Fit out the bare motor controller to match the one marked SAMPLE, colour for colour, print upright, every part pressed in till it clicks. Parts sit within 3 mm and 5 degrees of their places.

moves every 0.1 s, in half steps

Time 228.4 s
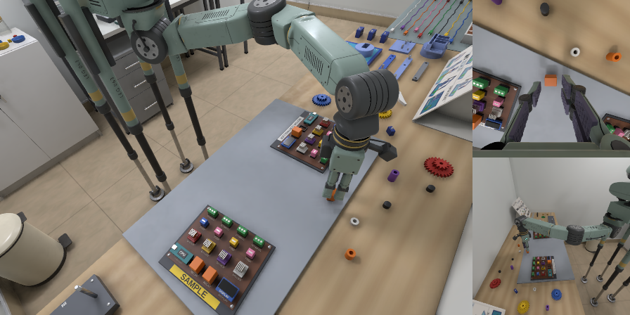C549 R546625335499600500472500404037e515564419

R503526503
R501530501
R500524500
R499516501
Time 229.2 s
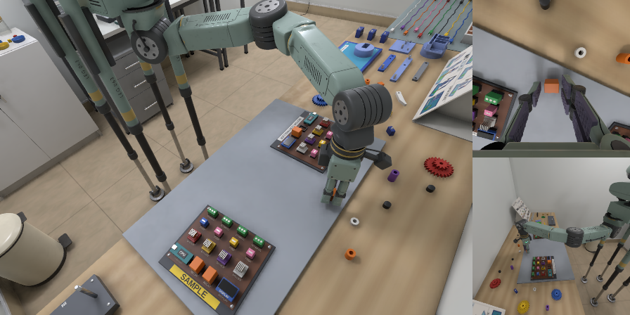C549 R546631335499600500472500404037e516567420

R500500500500500497477
hold
R500500500500500500500
hold
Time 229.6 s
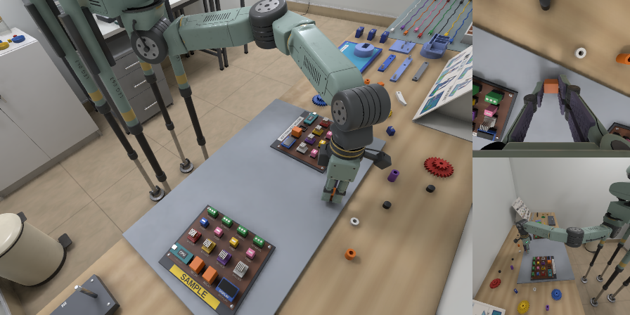C549 R546631335500600500472500404025e516567420

hold
hold
R500500500
hold
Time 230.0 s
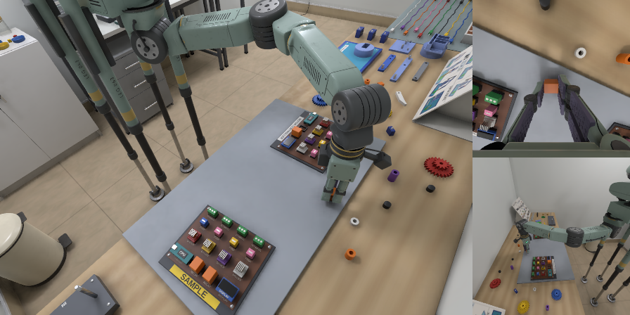C549 R546631335500600500472500404024e516567420

hold
hold
R500488500
R498476504500498500500
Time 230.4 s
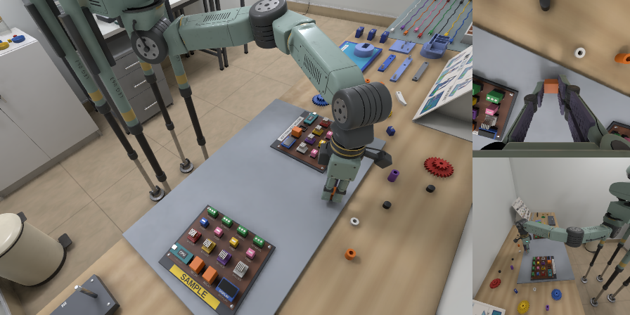C549 R546629335500600500472500404024e516566420

R498460518500490500500
R496454534500482500500
R495456549500474500500
R494466561501466501500
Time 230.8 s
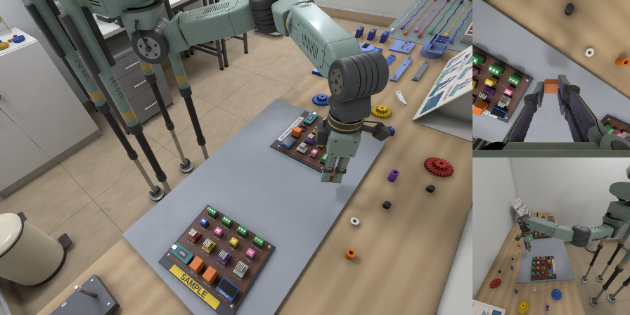C549 R545620344501600500488500401024e517560428

R494480566500464503500
R493492568500462503500
R491500569501462501500e503496569
R491502569501464501500e498494568
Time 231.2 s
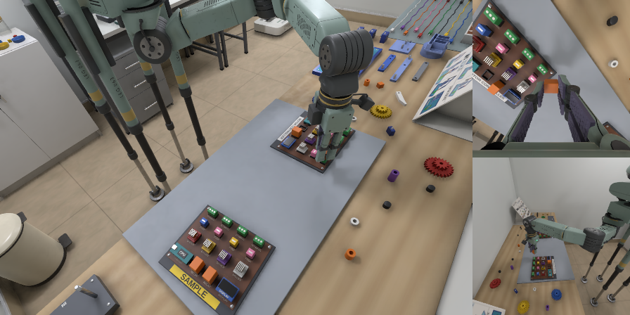C549 R544619357500600500513499401024e518557444

R493500571501462501500e494488569
R493498571501462501500
R493500568501464501500
R493502568501464501500
